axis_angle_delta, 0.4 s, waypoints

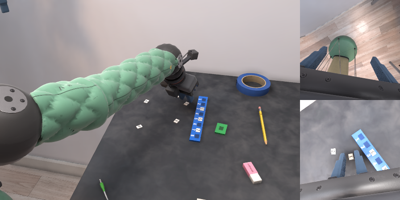R 833 -483 790, 49 10 -86, 29 -96 5, 22. L 443 -34 1063, 0 0 -100, 0 -100 0, 110. Camera 254 -1096 1390, 47 66 -59, 81 -59 -2

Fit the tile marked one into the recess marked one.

right position: 0.0 0.0 -1.4; rotation: 0.17 0.62 -0.76 0.3
left position: 0.0 0.0 0.0; rotation: -0.53 -0.81 -0.23 0.1
